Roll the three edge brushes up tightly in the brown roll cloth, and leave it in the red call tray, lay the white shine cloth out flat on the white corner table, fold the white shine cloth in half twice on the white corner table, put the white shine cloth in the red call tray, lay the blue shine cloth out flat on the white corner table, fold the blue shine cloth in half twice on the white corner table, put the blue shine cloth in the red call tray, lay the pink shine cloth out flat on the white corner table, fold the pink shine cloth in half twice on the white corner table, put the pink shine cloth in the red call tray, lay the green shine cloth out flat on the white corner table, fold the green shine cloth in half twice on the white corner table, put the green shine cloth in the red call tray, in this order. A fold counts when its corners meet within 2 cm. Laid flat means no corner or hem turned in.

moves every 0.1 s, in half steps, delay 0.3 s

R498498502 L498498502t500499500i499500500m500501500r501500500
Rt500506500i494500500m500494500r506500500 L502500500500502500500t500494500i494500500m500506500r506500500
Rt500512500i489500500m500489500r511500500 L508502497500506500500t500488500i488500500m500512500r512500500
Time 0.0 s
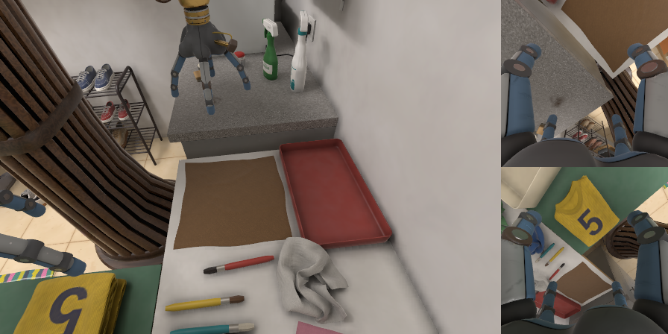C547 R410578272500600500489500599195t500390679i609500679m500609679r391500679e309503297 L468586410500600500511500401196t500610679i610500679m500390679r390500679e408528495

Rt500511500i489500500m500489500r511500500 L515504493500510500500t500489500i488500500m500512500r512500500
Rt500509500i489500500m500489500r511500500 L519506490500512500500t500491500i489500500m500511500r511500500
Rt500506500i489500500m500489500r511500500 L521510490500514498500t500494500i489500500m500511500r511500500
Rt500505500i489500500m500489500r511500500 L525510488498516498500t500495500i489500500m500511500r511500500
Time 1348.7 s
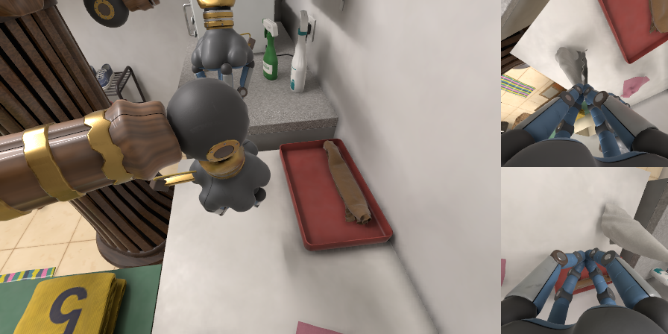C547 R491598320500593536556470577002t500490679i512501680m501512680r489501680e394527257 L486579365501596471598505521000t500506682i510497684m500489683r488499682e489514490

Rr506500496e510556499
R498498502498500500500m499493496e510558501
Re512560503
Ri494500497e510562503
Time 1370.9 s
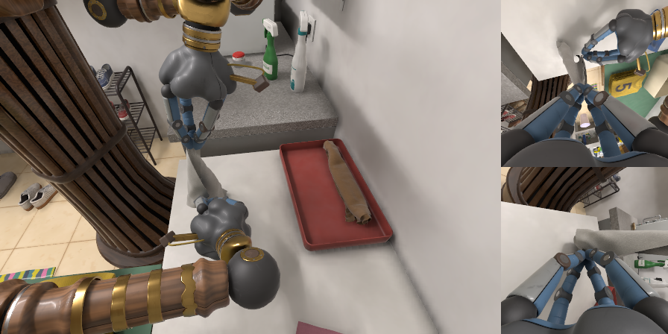C547 R470623328458550575573469561001t500491682i512501683m500511684r487501682e398567262 L470576340475596486563505423000t500507682i511498684m500489682r489499682e492535451

Rt500525486i467500480m500467481r531500479
Rt500530482i459500473m500460474r538500472
Rr537501474
Ri460501474m500463476r537501474
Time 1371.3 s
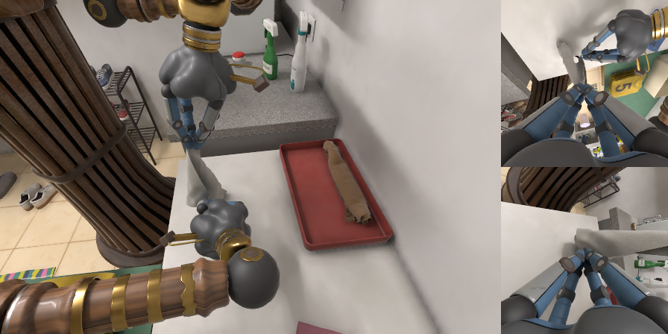C547 R470623328458550575573469561000t500491683i511500684m500508683r489499683e398567262 L470576340475596486563505423000t500507682i511498684m500489682r489499682e492535451

hold
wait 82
R500494498500500498500 L498496504500500496500
R500490494500500496500 L498492504501500492500
R501486490499500492500 L498490504501498486500
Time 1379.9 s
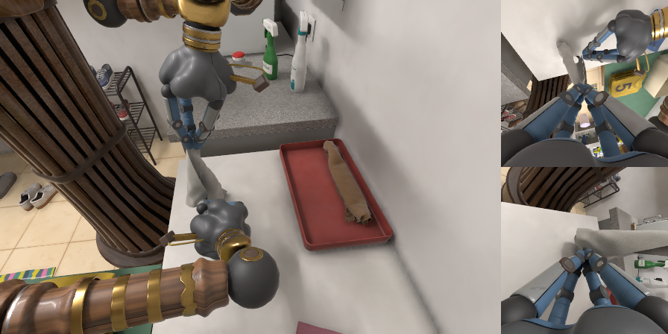C547 R470623328458550575573469561000t500491683i511499684m500506682r489498683e398567262 L470576340475596486563505423000t500507682i511498684m500489682r489499682e492535451

R501482488499500490500 L498488504501498484500
R501480488499500488500 L500486506503498482500
R501480488501500488500 L501486508502498480500
R503480484501500486500 L501484508502498476500
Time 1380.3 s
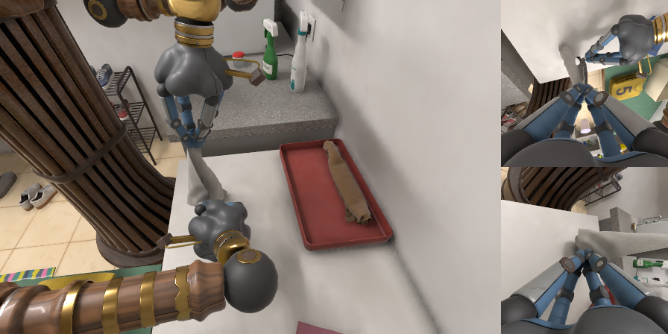C547 R470621325460552575571466561000t500491683i511499684m500506682r489498683e396566261 L471574340484598486564499423000t500507682i511498684m500489682r489499682e492531451

R503480484501500486500 L498484506502496474500
R501478488501500486500e491488493 L498482506502496474500
R499478490499500484500 L500482506504496474500
R499478490499500484500 L498482506504498474500e487454483
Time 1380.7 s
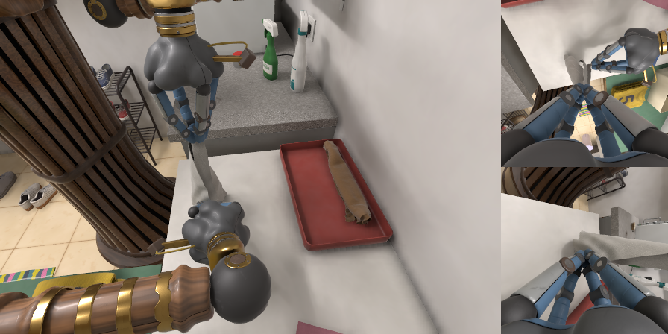C547 R471617322466556576567458561000t500491683i511499684m500506682r489498683e392565258 L472571341502599488565489425000t500507682i511498684m500489682r489499682e491523450

R499480492501500482500 L498484506502498472500
R497478490500500480500 L501482508502496472500
R495476492500500478500 L501484508504496474500
R497474492502500476500 L500484506504496474500
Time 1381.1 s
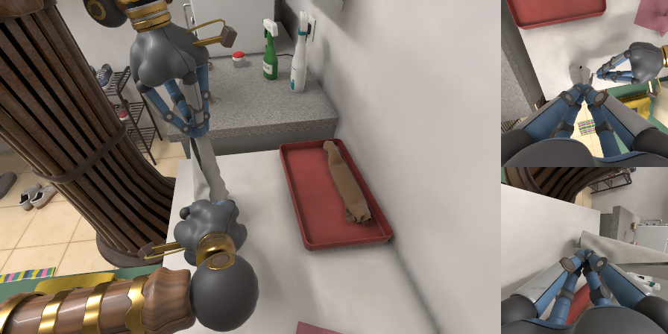C547 R472613319473560576561450561000t500491683i511499684m500506682r489498683e387562256 L473568342523597490564478426000t500507682i511498684m500489682r489499682e488513447

R497474492502500474500e469500488 L498484506502496474500
R497474492500500474500 L501486508502496476500
R496474494500500474500 L501486508502498478500
R498476494500500476500t500505496i495501495m500499498r505502496 L500488506502498480500
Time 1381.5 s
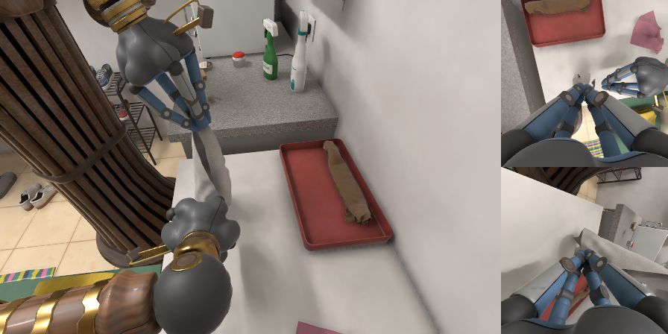C547 R472608317484563576551439561000t500491683i511499684m500506682r489498683e379562252 L474564343542591493560467428000t500507682i511498684m500489682r489499682e485505444

R498478494500502478500t500503496m500500497 L498488504503498482500
R498482496501500482500r506501496 L500490504503498484500
R498484496501500484500 L498492504501498488500e489484487
R498488500501500488500t500507496i489500494m500492495r511500495 L498494504501498492500
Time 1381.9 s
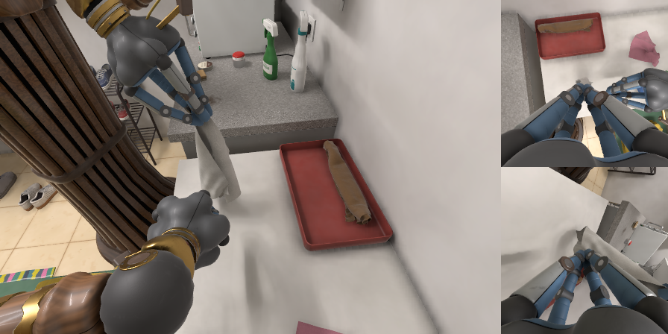C547 R472603315496565576539431561000t500490682i512500683m500509683r487500682e371564250 L475562344555583496556459428000t500507682i511498684m500489682r489499682e482500440

R498492500501500492500t500506497i491500496m500493497r509500496 L498496506502498494500
Ri491500496m500493497
Rt500505497i492500495m501494496
Ri492499495m501494496r508500495
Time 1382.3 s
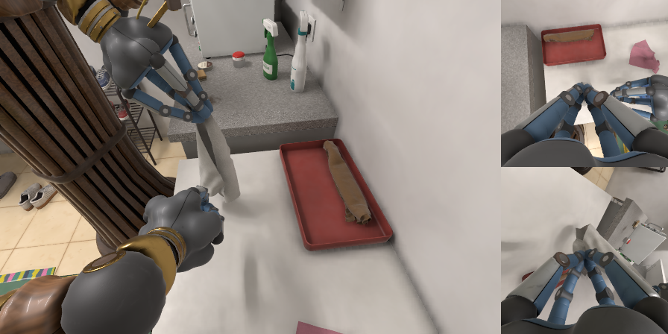C547 R472601314502564576532427561000t500490681i512501682m500510681r488500682e367566250 L475561344561579498554456428000t500507682i511498684m500489682r489499682e480497438

hold
Ri491499495m500493496r509500495 L498498502
Rt500506497i490499495m500492496
hold
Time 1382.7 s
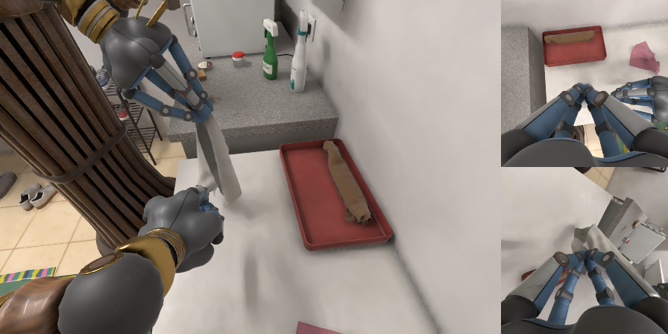C547 R472601314502564577532427560000t500491680i512500682m500510681r488500681e367566250 L475561344561579498554456428000t500507682i511498684m500489682r489499682e480497438

hold
R498498504t500505497r509501495
hold
hold
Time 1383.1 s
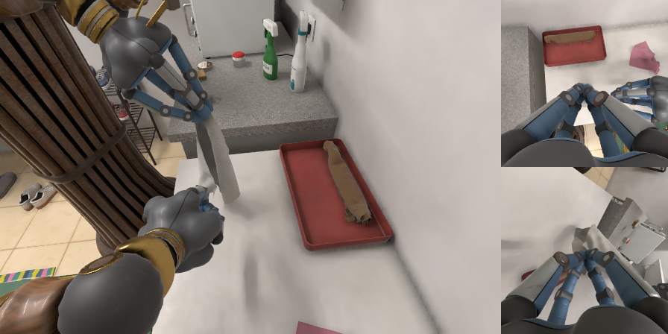C547 R472601314502564577532427560000t500491680i512500682m500510681r488500681e367566250 L475561344561579498554456428000t500507682i511498684m500489682r489499682e480497438

Rm501492495
Ri490500494
Rt500505497i490500495
Ri491500495
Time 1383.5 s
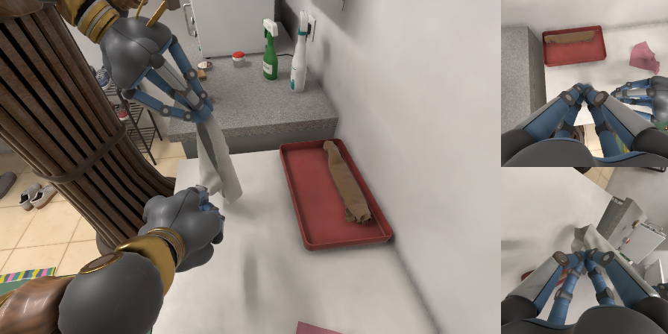C547 R472601314502564577532427560000t500491680i512500681m500510681r488500681e367566250 L475561344561579498554456428000t500507682i511498684m500489682r489499682e480497438

Ri491499495m501493496
Rt500505497
Rr508501495
hold
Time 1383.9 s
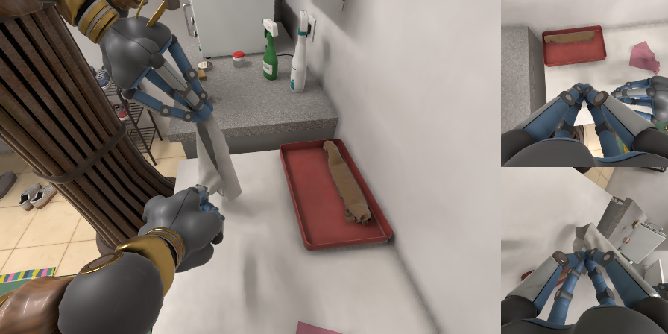C547 R472601314502564577532427560000t500491680i512500681m500510680r488500681e367566250 L475561344561579498554456428000t500507682i511498684m500489682r489499682e480497438

Rt500504497m500493496
Rr508501496
Ri492499495
hold
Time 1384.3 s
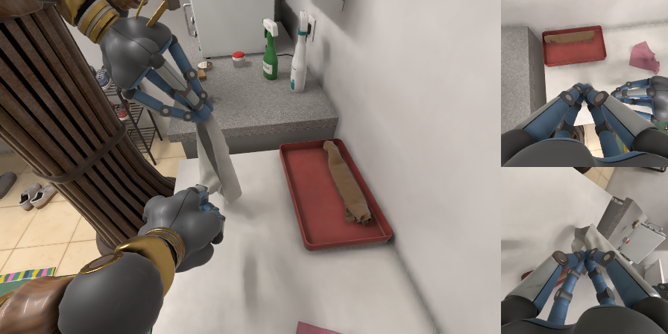C547 R472601314502564577532427560000t500490680i512500681m500510680r488500680e367566250 L475561344561579498554456428000t500507682i511498684m500489682r489499682e480497438

Rr508501496
Rm501494496
Rr507501496
hold
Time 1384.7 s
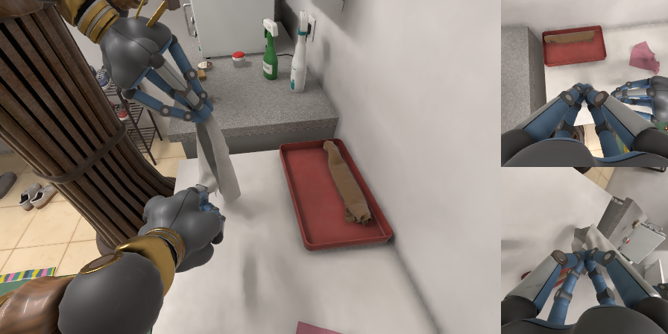C547 R472601314502564577532427560000t500490679i512500680m500510680r488500681e367566250 L475561344561579498554456428000t500507682i511498684m500489682r489499682e480497438

hold
hold
Rt500504497m501494497
Ri493500496
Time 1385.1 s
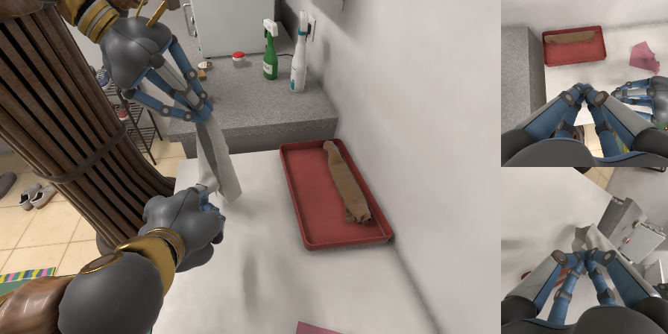C547 R472601314502564577532427560000t500490679i512500680m500510679r488500680e367566250 L475561344561579498554456428000t500507682i511498684m500489682r489499682e480497438

hold
hold
Rt500504498
Rr506501497
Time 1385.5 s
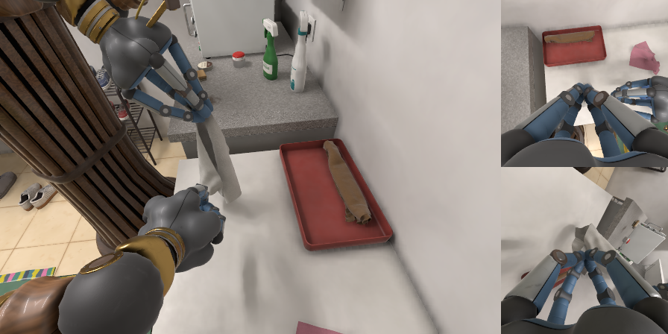C547 R472601314502564577532427560001t500490679i512500680m500510679r488500680e367566250 L475561344561579498554456428000t500507682i511498684m500489682r489499682e480497438

R500494504500500502500t500501498i496499497m501498497r503501497
R502490506500500504500t500491500i506499499m500508499r493501499e518486501
R505486508501498508500t500483500i516499500m500517500r483501500
R507480507501496510500t500481501i518500500m500519501r481501501
R511476509503496512500t500488500i513500500m500514501r487500500
R511474511503498514500t500496500m500506500
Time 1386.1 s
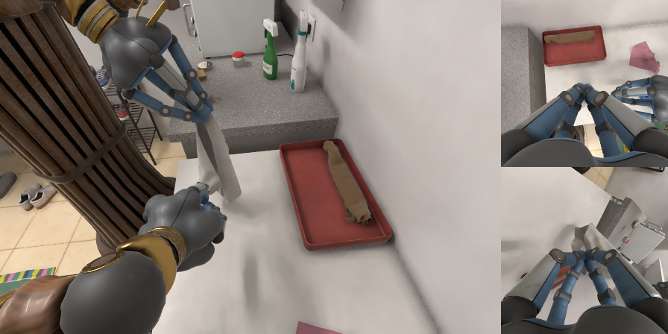C547 R472600314501564577533428560008t500485678i515499679m500513678r485501679e369563250 L475561344561579498554456428000t500507682i511498684m500489682r489499682e480497438

R511474511501496516500i501500500m500501500r500499500
R511472511503496516500t500501500i499500500m500499500
R511470513503496516500r502499500e549478514
R511470513501496516500t500502500m500499500e547472514
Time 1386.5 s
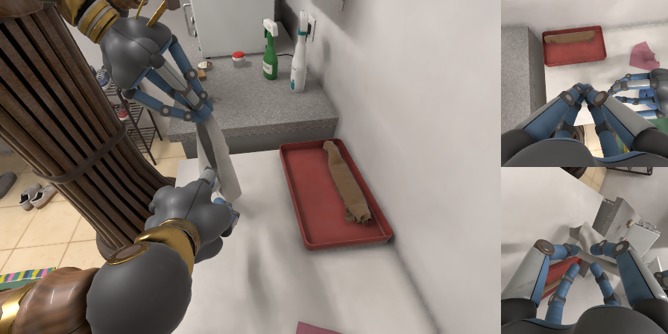C547 R475595316492562578539430560039t500470679i530499679m500529679r470501679e378559251 L475561344561579498554456428000t500507682i511498684m500489682r489499682e480497438

R513472513501496516500i499501500m500499500
R513472511503496516500r501500500
R511474511503496514500i499500500
R509476511503496512500i499500500r501500500
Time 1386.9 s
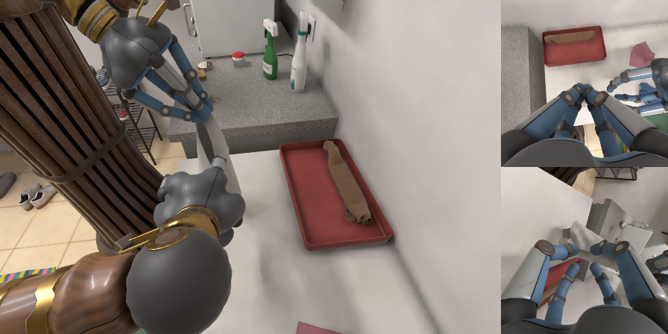C547 R477588318482560578546434560037t500472679i529499679m500528679r471500679e387554254 L475560344562579498554456428000t500507682i511498684m500489682r489499682e480497438

R507478509503496512500t500501500i499500500m500499500r501500500
R505480510501496510500i499500500
R505486508501498508500
R502490506
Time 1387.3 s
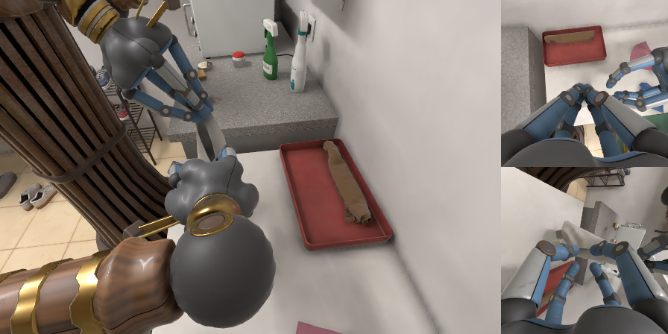C547 R480583320474555579551438560036t500473679i528500679m500528679r472500679e394551257 L475561344561579498554456428000t500507682i511498684m500489682r489499682e480497438

R500494504500500502500
Re510496505
hold
hold
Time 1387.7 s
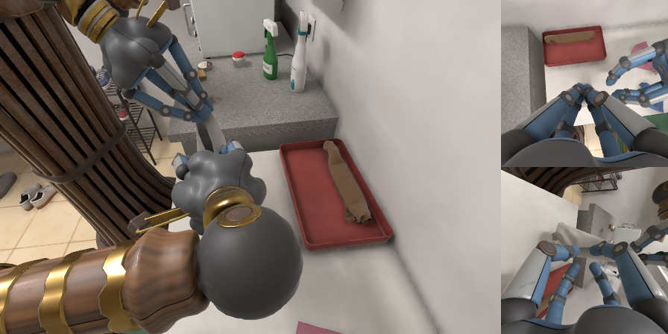C547 R481580320470553579553440560034t500474679i527500679m500527679r473500679e397550259 L475561344561579498554456428000t500507682i511498684m500489682r489499682e480497438

hold
hold
hold
hold
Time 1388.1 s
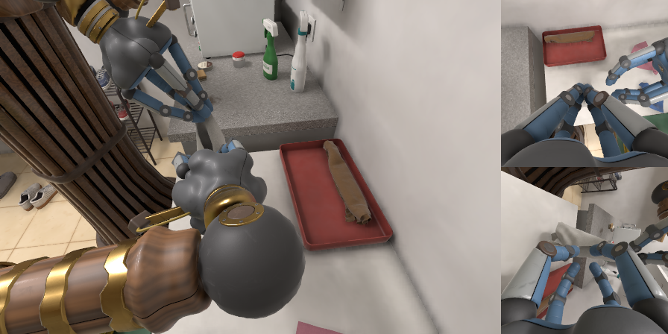C547 R481580321470553579553440560034t500474679i527500679m500527679r473500679e397550259 L475560344561579498554456428000t500507682i511498684m500489682r489499682e480497438

hold
hold
hold
hold
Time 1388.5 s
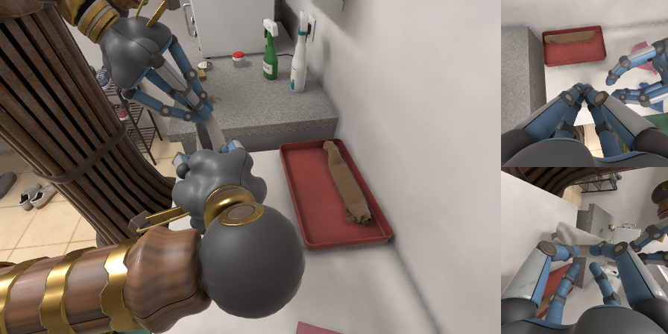C547 R481580321470553579553440560034t500474679i527500679m500527679r473500679e397550259 L475561344561579498554456428000t500507682i511498684m500489682r489499682e480497438

R499500510500492500500t500504500i495500500m500495500r505500500
R499500516502484498500
R502500524502476498500t500501500i499500499m500499500r502500499
R502500526502472498500t500505498i492500496m500493496r508500496e559496537
R500500530502470498500t500501500i499500500m500499500r501500500e557492540
R498498530500472496500t500503499i495500498m500495498r505500498
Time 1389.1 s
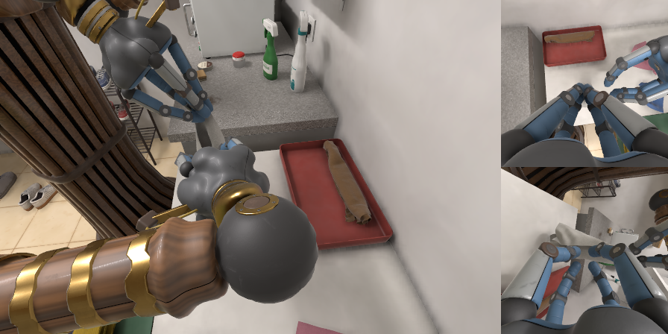C547 R481581323462553576546439565027t500477679i523500679m500523679r477500679e403550262 L475560344561579498554456428000t500507682i511498684m500489682r489499682e480497438

R498498528500478496500t500506497i491500496m500490496r510500496
R496500526500486498500t500510495i485500492m500485492r515500492
R494502525500492500500t500507497i490500495m500490495r510500495
R492502523t500494504i509500505m500509505r490500505
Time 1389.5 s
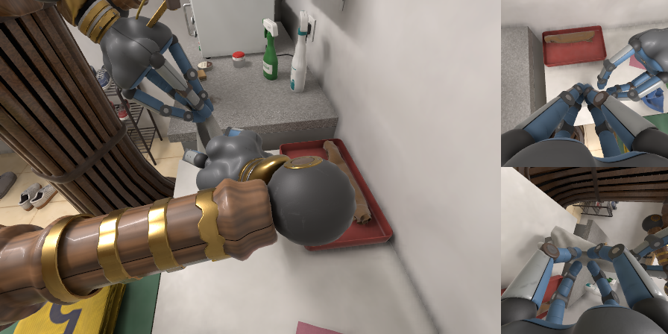C547 R481581328449553568530437572018t500481677i518500676m500518676r483500676e412549269 L475561344561579498554456428000t500507682i511498684m500489682r489499682e480497438

R488504521
R486504521
R484504521e494504496
R482504522
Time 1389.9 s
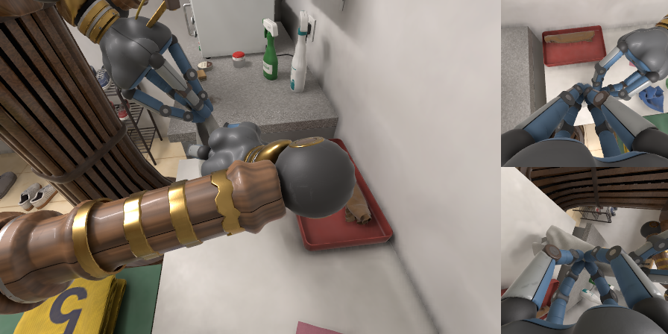C547 R479582333446553566528437573018t500481678i518500677m500518677r482500677e413550270 L475561344561579498554456428000t500507682i511498684m500489682r489499682e480497438

R480504520
R481506520
R483504515
R485502513
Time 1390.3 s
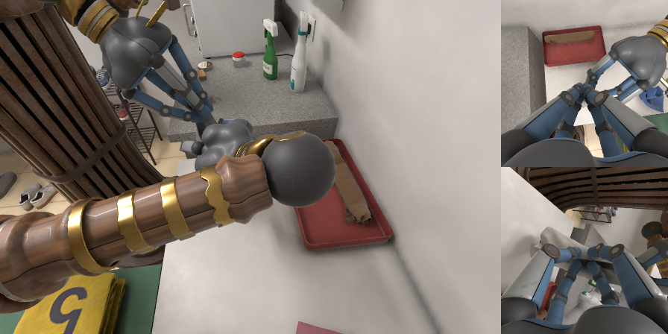C547 R475583337446553566528437573023t500479679i521500679m500521679r478500679e411551268 L475560344561579498554456428000t500507682i511498684m500489682r489499682e480497438

R489502511
R491502509
hold
hold
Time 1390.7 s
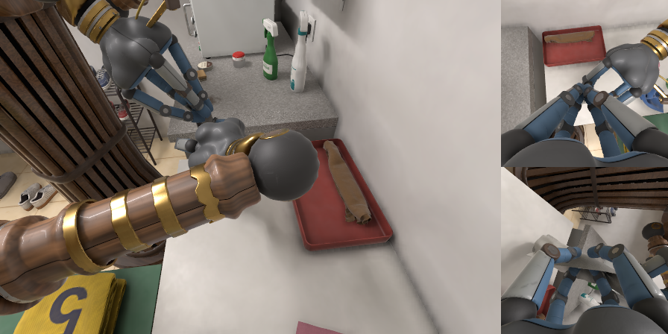C547 R472584339447553566528437573023t500479679i521500679m500521679r478500679e409553267 L475560344561579498554456428000t500507682i511498684m500489682r489499682e480497438

Rt500503500i498500500m500498500r503500500
Rt500503499i497500499m500497499r504500499
Rt500508496i489500495m500489495r511500495
Rt500501499i499500499m500499499r501500499
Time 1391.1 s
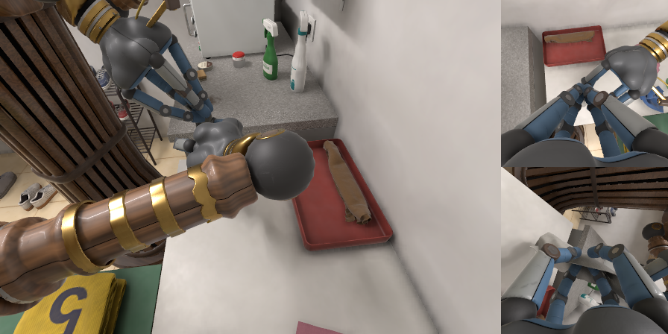C547 R472585340447553566528437573022t500479679i521500679m500521679r478500679e408553266 L475561344561579498554456428000t500507682i511498684m500489682r489499682e480497438

Rt500504498i495500497m500495497r505500497
Rt500506497i493500496m500493496r508500496
Rt500508496i489500494m500489494r512500494
Rm500490495
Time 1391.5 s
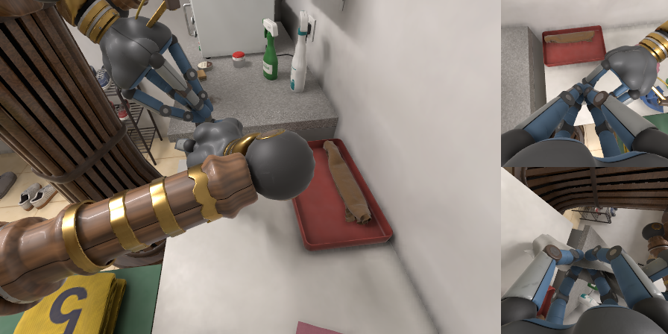C547 R472585340447553566528437573012t500484677i516500676m500516676r484500676e408553266 L475561344561579498554456428000t500507682i511498684m500489682r489499682e480497438

Rm501493496r509499495
Ri494502497m501495497r508498496
Rt500504498i495502498m501496498r507498496
Rt500503498i496502498m501497498r506498497
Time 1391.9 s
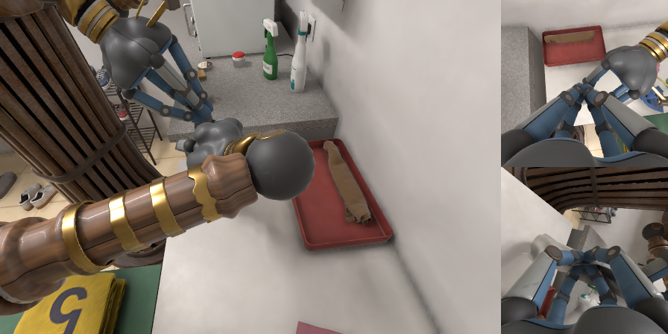C547 R472585340446553566528437573004t500487676i512498674m499511674r487502675e408553266 L475561344561579498554456428000t500507682i511498684m500489682r489499682e480497438

Rt500503499i497502499m501497499r505499498
Rt500502499m501498499r504499498
Ri498502499
Rt500502500i499501500m501499500r503498499
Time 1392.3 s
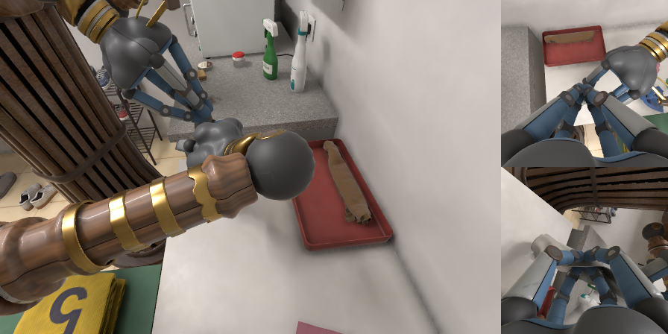C547 R472585340446553566528437573006t500486676i512498675m499512674r487501676e408553266 L475561344561579498554456428000t500507682i511498684m500489682r489499682e480497438

Rt500501500i500501500m501500500r502499499
Ri500501500m501500500r501499499
Rt500500501i501501501m500500501r500499500
Rt500499501i502501501m500501501r499499501
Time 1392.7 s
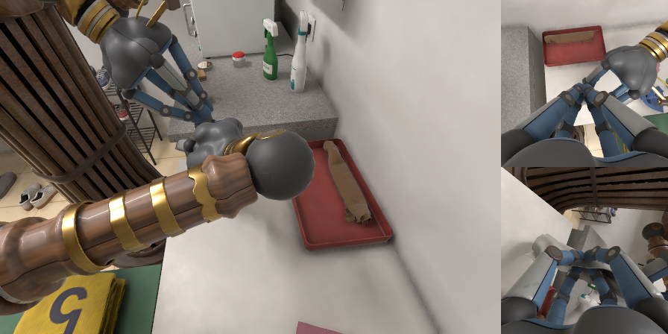C547 R472585340446553566528437573007t500486677i513499676m500513676r487501676e408553266 L475560344561579498554456428000t500507682i511498684m500489682r489499682e480497438

Rm500502501r499499501
Ri502501501m500501501r499499501
Rm500502501
Rt500499500r499500501
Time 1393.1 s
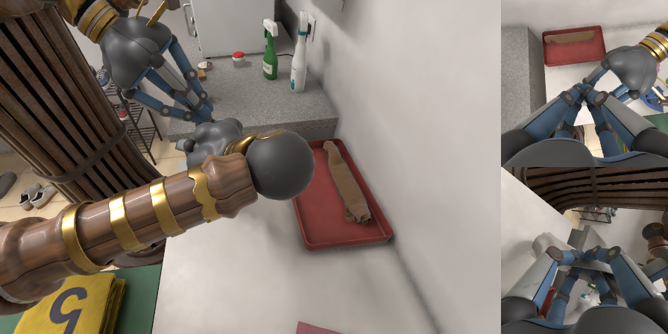C547 R472585340446553566528437573009t500485678i515500677m500514677r486501677e408553266 L475560344561579498554456428000t500507682i511498684m500489682r489499682e480497438

Ri501500501m500501501r499500501
hold
Ri501500501
hold
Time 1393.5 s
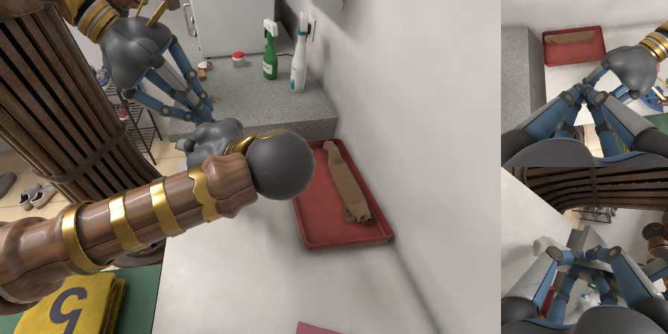C547 R472585340446553566528437573012t500485678i516500678m500516678r484500678e408553266 L475561344561579498554456428000t500507682i511498684m500489682r489499682e480497438

Rr499500500
Rt500497501i501500501m500502501r498500501
Ri501500500
Ri501500500
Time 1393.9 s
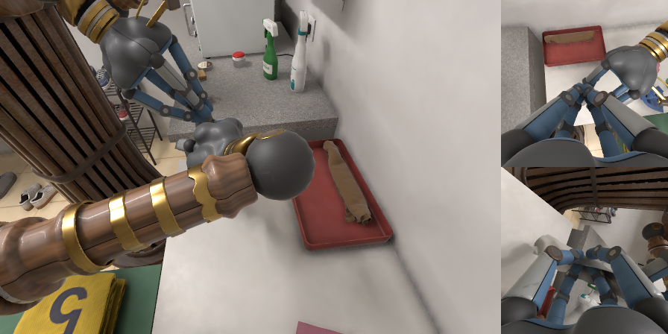C547 R472585340446553566528437573012t500484678i517500679m500516678r484500678e408553266 L475561344561579498554456428000t500507682i511498684m500489682r489499682e480497438

Rm500501500r499500500
hold
hold
hold
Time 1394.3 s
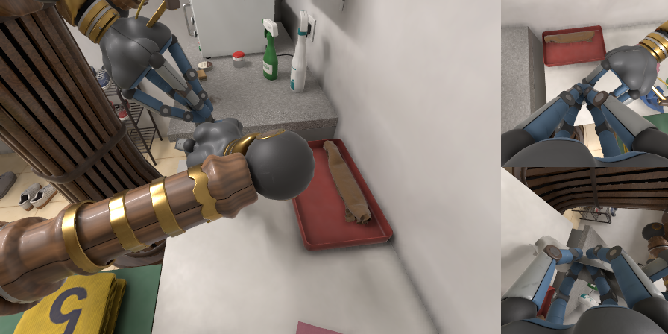C547 R472585340446553566528437573017t500482679i518500679m500518679r482500679e408553266 L475561344561579498554456428000t500507682i511498684m500489682r489499682e480497438

hold
hold
hold
hold
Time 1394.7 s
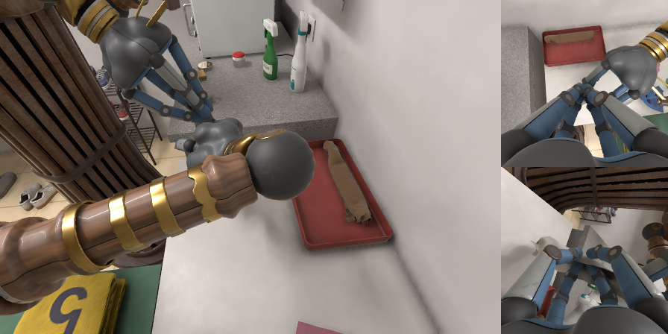C547 R472585340446553566528437573017t500482679i518500679m500518679r482500679e408553266 L475561344561579498554456428000t500507682i511498684m500489682r489499682e480497438

hold
hold
hold
hold
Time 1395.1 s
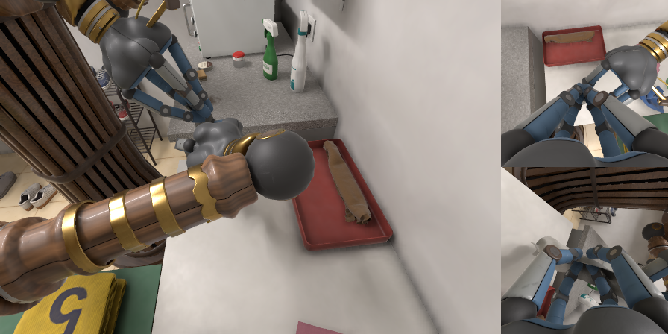C547 R472585340446553566528437573017t500482679i518500679m500518679r482500679e408553266 L475561344561579498554456428000t500507682i511498684m500489682r489499682e480497438

Rt500498500i503500500m500503500r498500500
R498496502
Rt500498500i502500500m500502500r498500500
hold
R500502502
R500504502
R498508502500498498500e508500505
R498512500502496498500e511502507
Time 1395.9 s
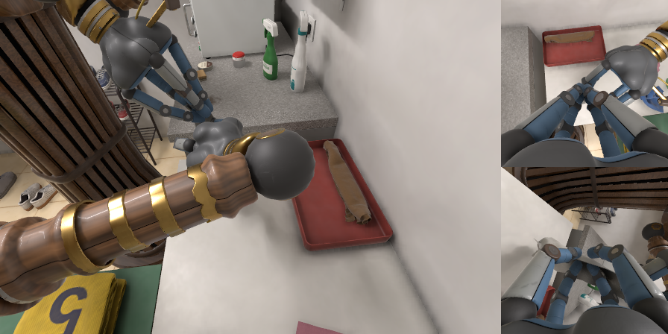C547 R472584340447553566528437573022t500479679i521500679m500520679r480500679e409553266 L475560344561579498554456428000t500507682i511498684m500489682r489499682e480497438

R500516500502494498500
R500520500502494498500
R500522500500496498500
R500520500500496498500
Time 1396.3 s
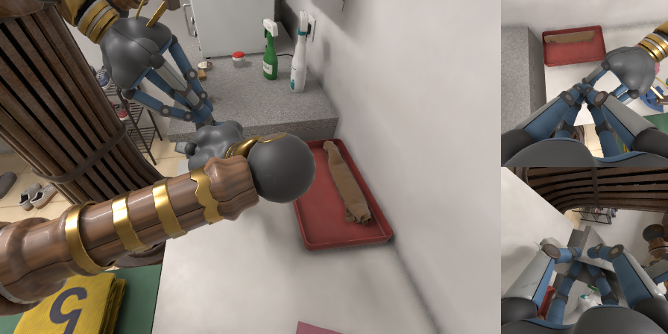C547 R472587339446553565526436573022t500479679i521500679m500520679r480500679e409554267 L475560344561579498554456428000t500507682i511498684m500489682r489499682e480497438

R498518500500496498500
R498518500
R500520500
R500520500
